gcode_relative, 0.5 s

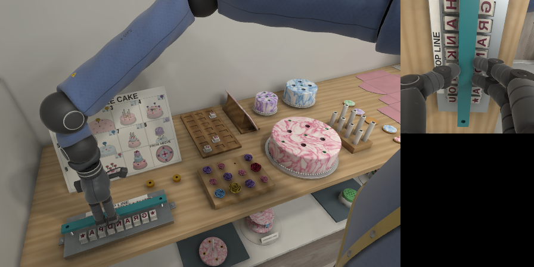R 725 91 920, -1 1 -100, -81 58 2, 18, tips 0 -23 176, 15 17 177, -15 18 177. Camera 244 271 1563, 46 -62 -64, -82 -57 -3

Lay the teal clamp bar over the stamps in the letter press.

G91 G1 X0.6 Y0.3 Z-2.8 A-0.5 B0.4 C0.0 S3.5
